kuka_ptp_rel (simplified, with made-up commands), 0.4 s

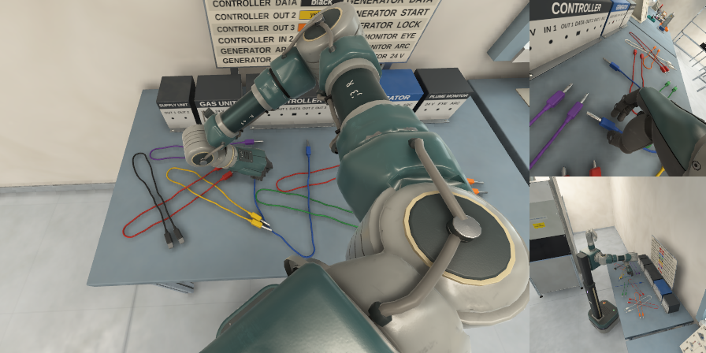R joints 84 38 -123 102 -103 96 13, 422 -245 823, 8 -11 -99, -51 -86 5, 23, tips 15 28 124, 24 66 125, 7 66 125, -10 41 66, -22 39 60. Torso joints 736. Base. Head -37 60. Camera 107 -44 1440, 39 -30 -87, -61 -79 0

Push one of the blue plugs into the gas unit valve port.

PTP_REL {A1 -0.87, A2 -0.40, A3 -0.19, A4 -0.92, A5 -0.48, A6 -0.68, A7 -0.05}
GRIP(23.2)
